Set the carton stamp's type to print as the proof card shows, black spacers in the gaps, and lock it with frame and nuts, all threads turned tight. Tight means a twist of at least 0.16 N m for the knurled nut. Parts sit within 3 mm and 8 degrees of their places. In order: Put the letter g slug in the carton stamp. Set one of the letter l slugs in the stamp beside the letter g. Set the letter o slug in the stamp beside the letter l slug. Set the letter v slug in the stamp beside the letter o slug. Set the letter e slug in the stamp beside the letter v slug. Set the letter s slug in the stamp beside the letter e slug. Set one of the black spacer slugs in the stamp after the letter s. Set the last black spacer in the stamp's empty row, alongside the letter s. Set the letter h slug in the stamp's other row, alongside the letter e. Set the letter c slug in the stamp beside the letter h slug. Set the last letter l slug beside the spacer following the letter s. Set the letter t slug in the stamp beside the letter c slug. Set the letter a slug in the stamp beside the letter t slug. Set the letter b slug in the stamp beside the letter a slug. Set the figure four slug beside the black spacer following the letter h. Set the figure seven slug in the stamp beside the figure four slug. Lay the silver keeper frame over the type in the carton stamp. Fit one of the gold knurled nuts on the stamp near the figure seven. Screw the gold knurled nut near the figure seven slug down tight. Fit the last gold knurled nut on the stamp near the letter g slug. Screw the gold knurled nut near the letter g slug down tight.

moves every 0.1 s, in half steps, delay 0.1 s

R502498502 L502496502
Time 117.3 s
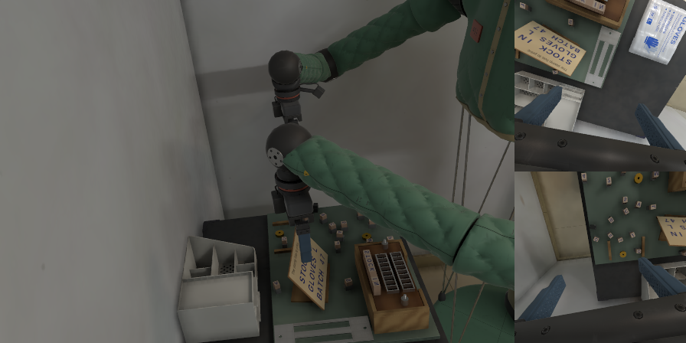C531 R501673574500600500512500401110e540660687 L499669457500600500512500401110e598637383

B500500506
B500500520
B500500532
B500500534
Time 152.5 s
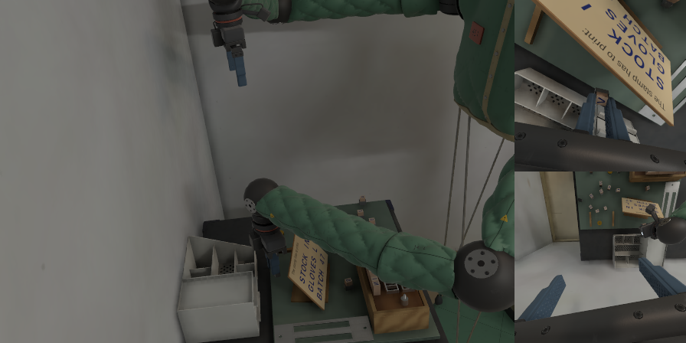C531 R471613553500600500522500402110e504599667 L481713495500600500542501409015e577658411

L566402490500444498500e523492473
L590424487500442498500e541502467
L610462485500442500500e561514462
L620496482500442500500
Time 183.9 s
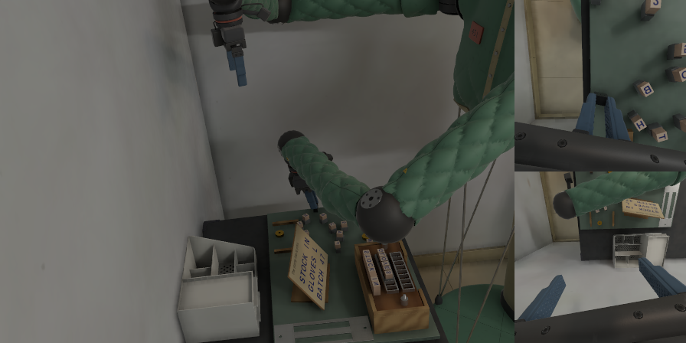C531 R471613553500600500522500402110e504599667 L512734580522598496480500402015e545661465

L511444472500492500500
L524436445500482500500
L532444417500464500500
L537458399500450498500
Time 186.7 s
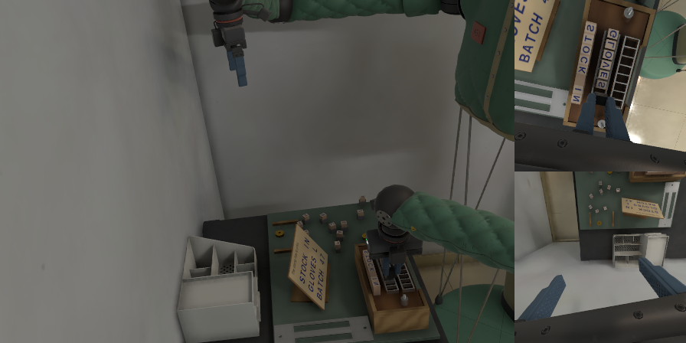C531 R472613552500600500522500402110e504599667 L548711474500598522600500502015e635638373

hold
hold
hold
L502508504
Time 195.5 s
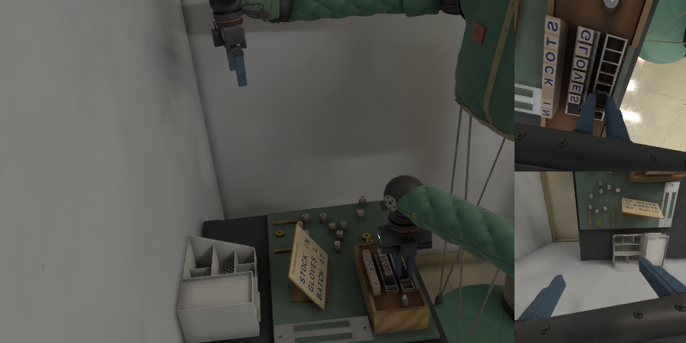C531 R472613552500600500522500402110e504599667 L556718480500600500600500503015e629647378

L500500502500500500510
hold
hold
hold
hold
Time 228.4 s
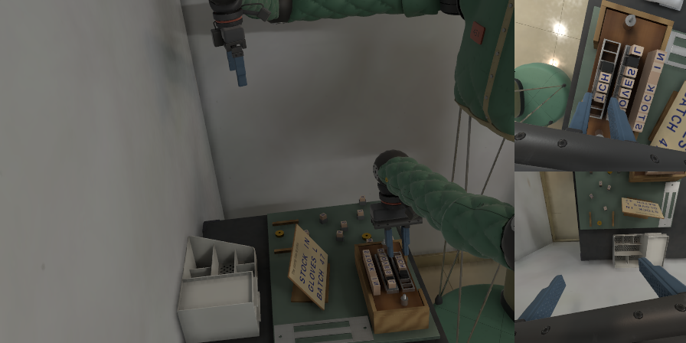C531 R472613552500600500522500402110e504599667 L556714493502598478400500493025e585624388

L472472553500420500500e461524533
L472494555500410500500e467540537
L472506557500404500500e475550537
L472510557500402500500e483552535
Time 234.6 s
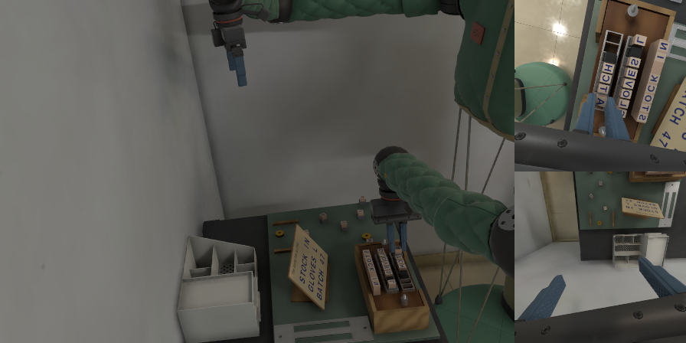C531 R471613552500600500522500402110e504599667 L556715496501598478400500498015e582625391

L500512502
L500512502
L500508502
hold
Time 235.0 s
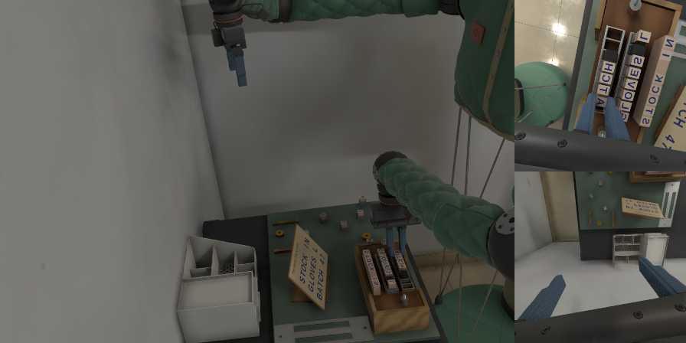C531 R472613552500600500522500402110e504599667 L556718496501598478400500498015e582627391

hold
L502498500500500500510
hold
hold
L502498502
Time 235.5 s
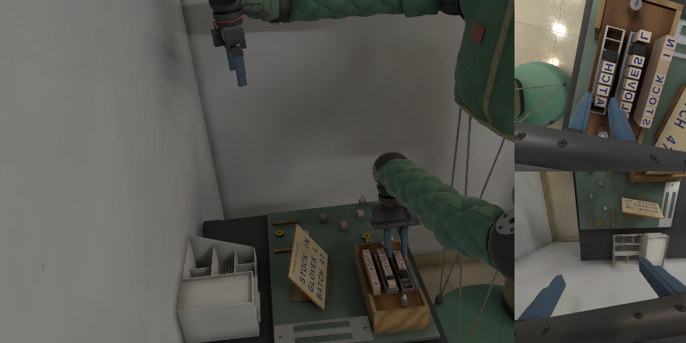C531 R471613552500600500522500402110e504599667 L556718496501598478400500498025e582627391

L502496502
L502484500
L500468504500502502500
L487454526500520502500
L469448551500542500500e437464536
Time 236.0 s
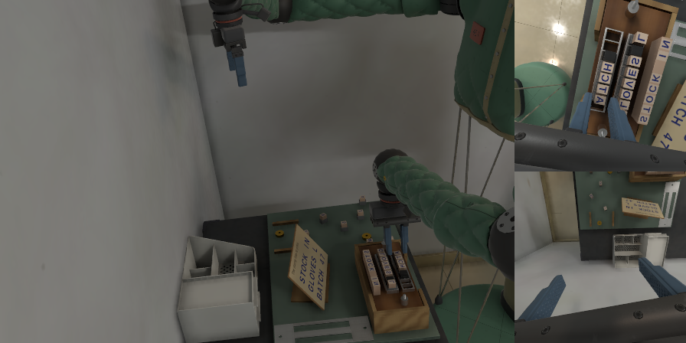C531 R472613552500600500522500402110e504599667 L556714497499598478400499501025e579624392

L458466567500566498500e421464552
L452490577500586500500e420470560
L454508579500592500500e426478562
L454512579500594500500e430476566
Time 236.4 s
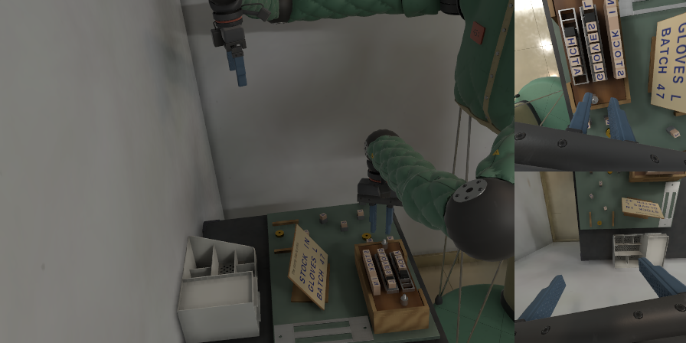C531 R471613552500600500522500402110e504599667 L547709510490598481411500545025e567618401

L454514577500594502500e436470562
L456514577500594502500
L460516577500592500500
L458516579502594500500
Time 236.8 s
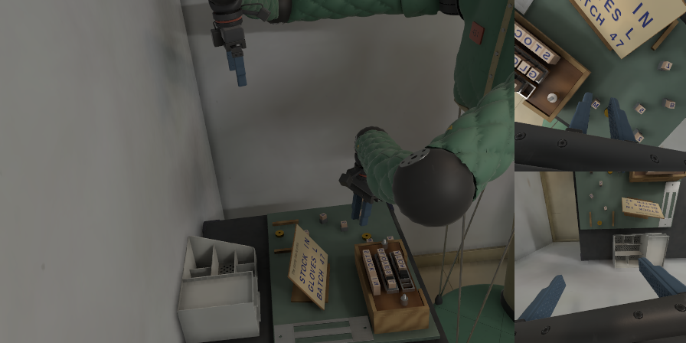C531 R471613553500600500522500402110e504599667 L536713530479598493471501596025e549610419

L460516577502592500500
L460514577502592500500
L462518575502594500500
L460520575502592502500
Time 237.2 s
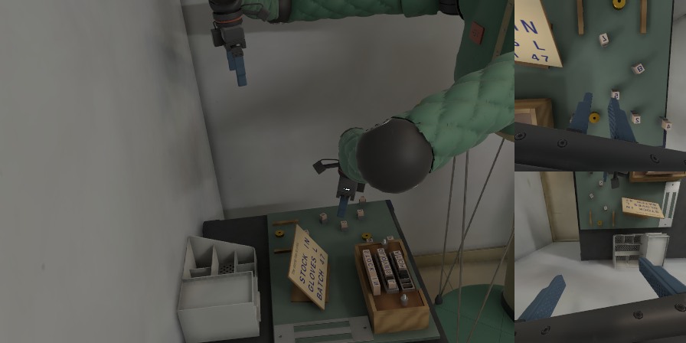C531 R471613553500600500522500402110e504599667 L526717547481598509540500592025e538602434

L464530573500580502500
L468536565500562500500
L479536543502538500500
L492530514502514500500
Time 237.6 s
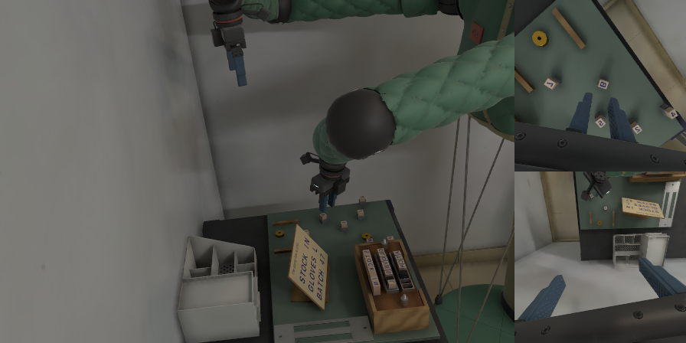C531 R471613553500600500522500402110e504599667 L519724561487598517580500560025e532599448

L502516500
hold
hold
hold
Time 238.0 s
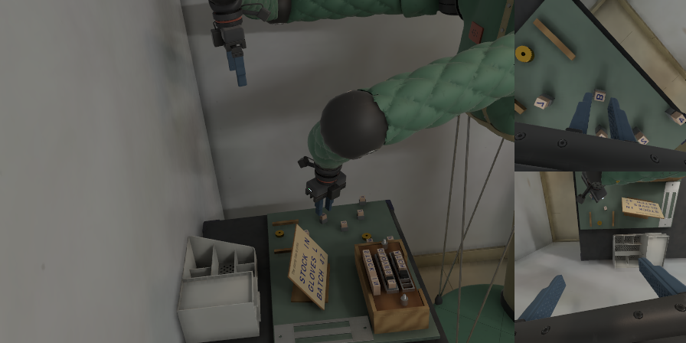C531 R472613552500600500522500402110e504599667 L517728563489598519584499555025e531602450

hold
hold
L502498496
hold
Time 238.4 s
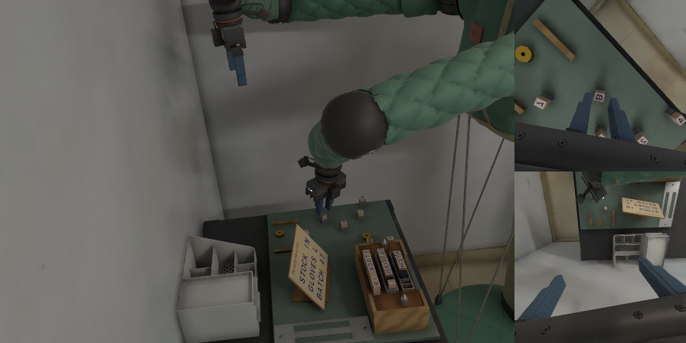C531 R471613553500600500522500402110e504599667 L517728563489598519584499555025e531602450

hold
hold
hold
L502508500498498502500
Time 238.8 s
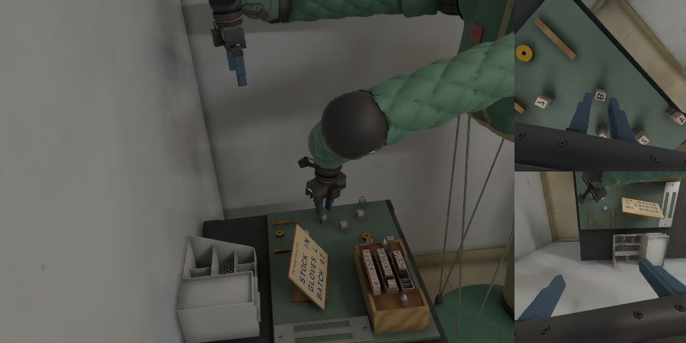C531 R471613553500600500522500402110e504599667 L517728563488598519584499555025e531602450

L502518500
L504522500500498500500
L504520500500498500485
hold
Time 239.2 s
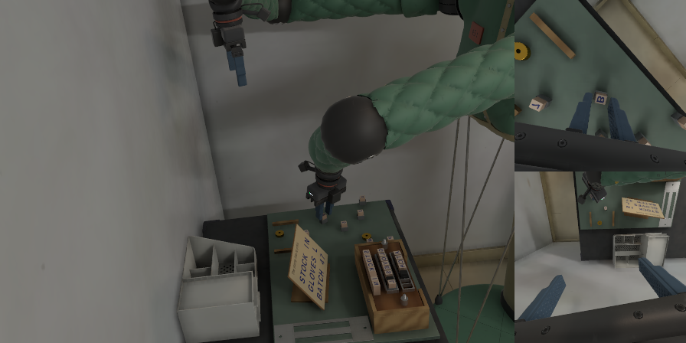C531 R471613553500600500522500402110e504599667 L517733563488598518583500556025e531605451

L502502498
L502498498
L504496500
L504484500
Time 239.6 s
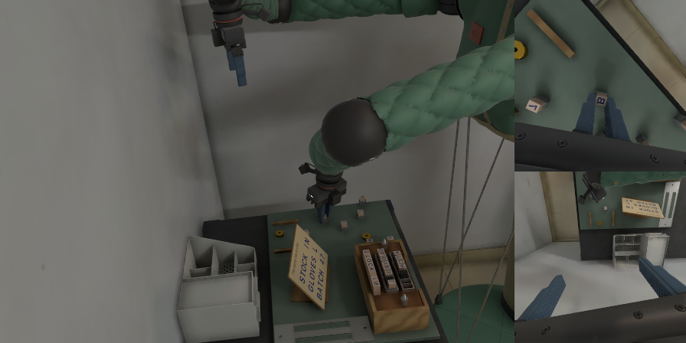C531 R471613553500600500522500402110e504599667 L518733563488598518583500556015e531606452

L504470494500496500500
L517454471500478500500
L531444449500456500500
L538450433500432500500
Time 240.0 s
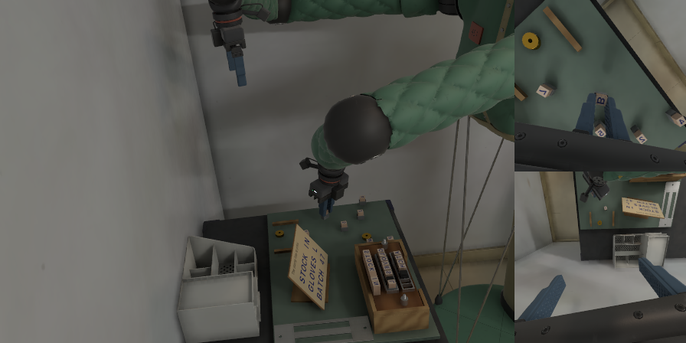C531 R471613553500600500522500402110e504599667 L520725558485598515572500569015e534602444

L542462429500414500500
L542470431500410500500
L542474431500408500500
L542476429500408500500
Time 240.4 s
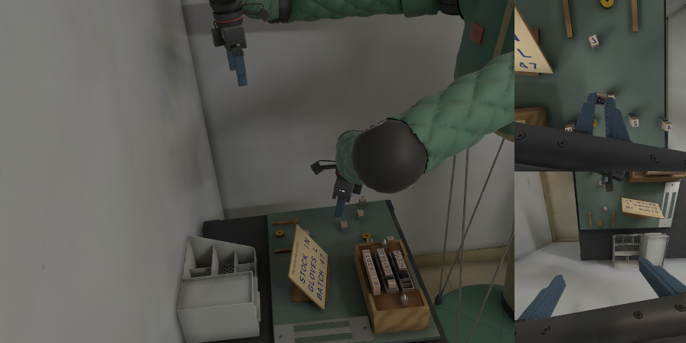C531 R472613553500600500522500402110e504599667 L529718542478598503513500599015e543610427

L546476429500408500500
L546476431500410500500e543528451
L546474429500410500500
L548474429498410500500
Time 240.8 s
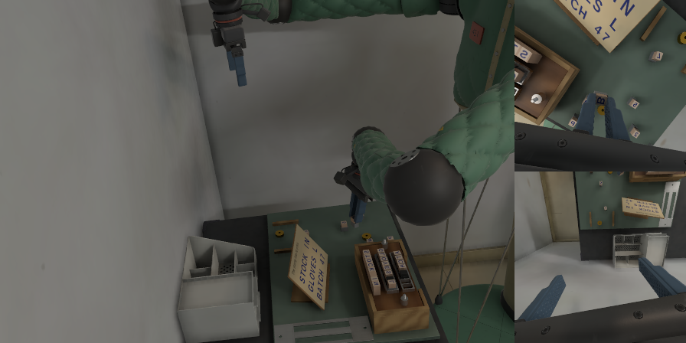C531 R471613553500600500522500402110e504599667 L537713529481598491454499589015e551615418

L548476429498408500500
L548478429500408500500
L548480429500410500500e566518440
L550488431500422500500
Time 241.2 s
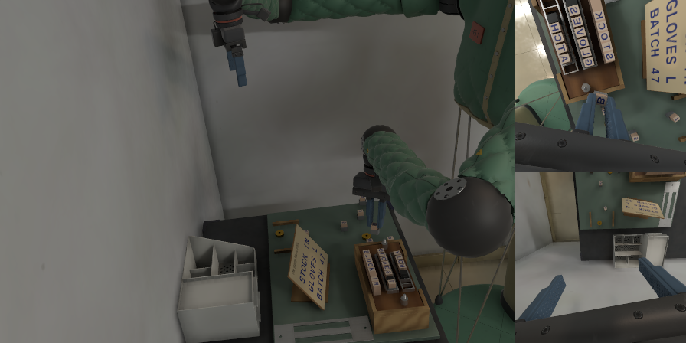C531 R471613553500600500522500402110e504599667 L549708511493598480405499530015e567622402

L548496435500436498500
L535510455500460498500
L517518475498484500500
L506514492
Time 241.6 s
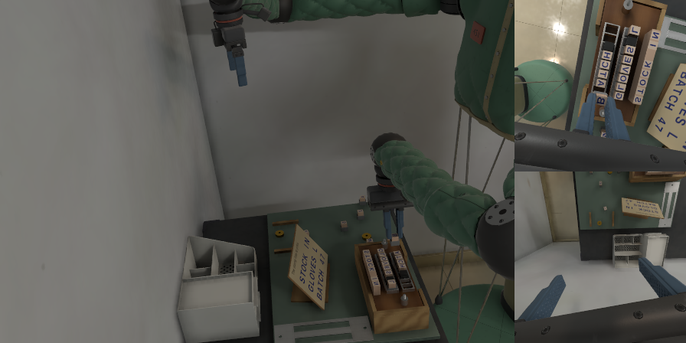C531 R472613552500600500522500402110e504599667 L556710500501598478400500498015e579625393

L500504500500500500500
hold
hold
L504496502
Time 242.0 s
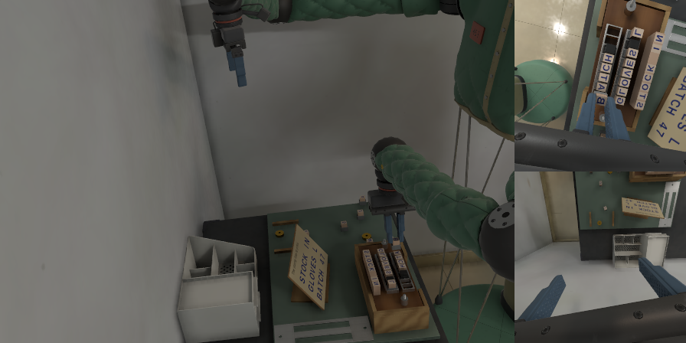C531 R471613552500600500522500402110e504599667 L556710500501598478400500498015e579625393

hold
hold
L502498504
hold
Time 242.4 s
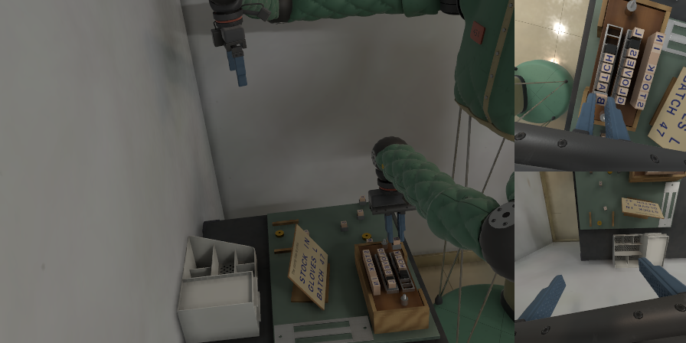C531 R472613552500600500522500402110e504599667 L556710500501598478400500498015e579625393

hold
hold
L502506500
L502516500
